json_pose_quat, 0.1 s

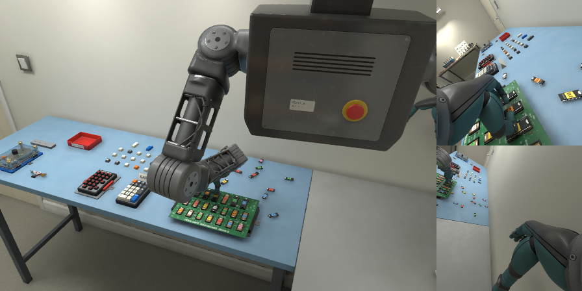R 353 -382 308, 1 -1 -100, 64 77 0, 96, tips 15 -12 123, 21 106 124, 4 106 125, -13 107 122. L 171 323 31, 0 0 -100, -12 -99 0, 10, tips 18 -29 106, 18 -64 108, 7 -44 73, -10 -40 65. Base. Camera -721 81 803, 83 19 -52, 23 -97 1
{"right": {"position": [0.353, -0.382, 0.308], "rotation": [0.005, 0.342, 0.940, -0.001], "gripper": 0.096, "thumb": [0.015, -0.012, 0.123], "index": [0.021, 0.106, 0.124], "middle": [0.004, 0.106, 0.125], "ring": [-0.013, 0.107, 0.122]}, "left": {"position": [0.171, 0.323, 0.031], "rotation": [0.000, -0.998, 0.063, 0.002], "gripper": 0.010, "thumb": [0.018, -0.029, 0.106], "index": [0.018, -0.064, 0.108], "middle": [0.007, -0.044, 0.073], "ring": [-0.010, -0.040, 0.065]}, "base": [0.000, 0.000, 0.000]}

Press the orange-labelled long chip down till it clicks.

{"left": {"gripper": 0.003, "thumb": [0.018, -0.034, 0.106], "index": [0.018, -0.059, 0.108], "ring": [-0.010, -0.040, 0.066]}}
